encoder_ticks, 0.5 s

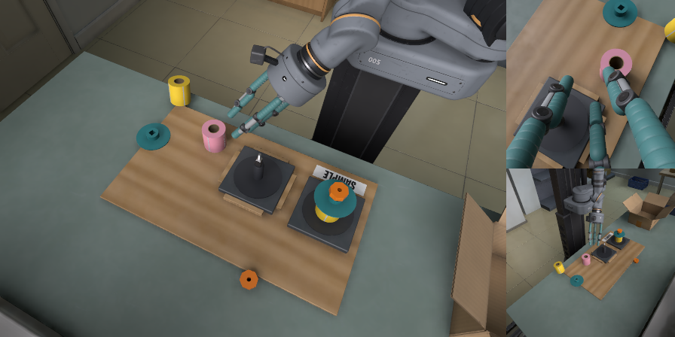R joints -68 122 35 133 16 -31 146, 375 -232 143, 32 -53 -78, -41 -82 39, 46. Torso joints 743. Camera 774 -25 687, -48 -21 -85, -44 90 3
1271,3433,2446,3567,2227,1694,3711,46,743

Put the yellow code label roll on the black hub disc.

1503,3403,2483,3464,2101,1787,3546,88,743
